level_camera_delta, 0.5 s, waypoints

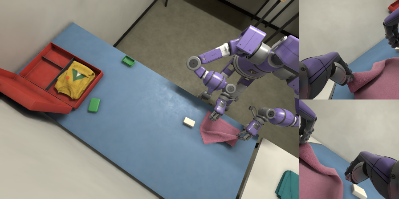R 512 1009 218, -28 82 -50, -41 -57 -71, 0, tips 14 42 124, 22 51 125, 4 51 125, -13 51 122. L 670 1001 105, -40 82 -42, 55 58 60, 0, tips 12 -40 124, 21 -44 123, 2 -54 126, -13 -47 121. Base. Camera 1899, 7 94 32, 100 -8 0

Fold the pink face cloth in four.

R500501500500500500501t502503499i500498499m500498499r500500500 L500501500500500500501t506470485i497515492m502511494r500500500 B500500500
